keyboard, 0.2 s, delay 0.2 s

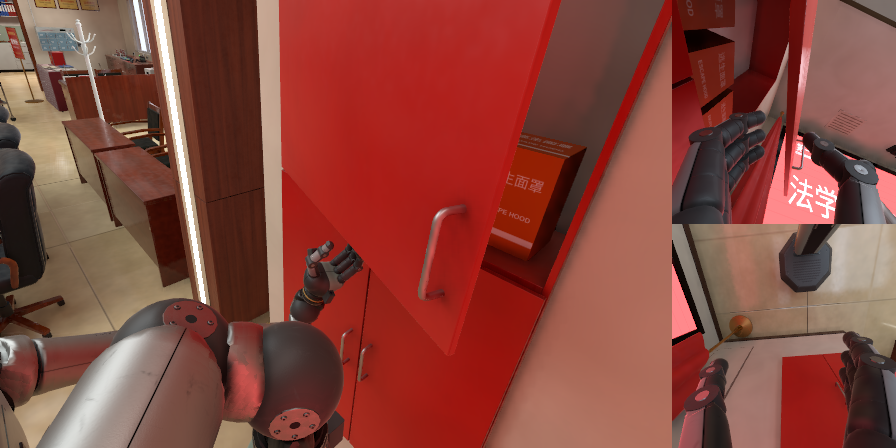R -19 455 175, 1 100 1, -68 0 73, 126, tips 0 -75 145, 23 74 147, 0 74 147, -23 74 147. L 34 407 640, 32 -92 -21, -87 -19 -46, 42, tips 0 31 145, 23 -29 146, 0 -29 146, -23 -30 146. Camera 1879, 3 48 88, 100 -6 0

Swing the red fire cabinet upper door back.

L> r18 x15 thumb 0 -3 0 index 0 3 0 middle 0 3 0 ring 0 3 0
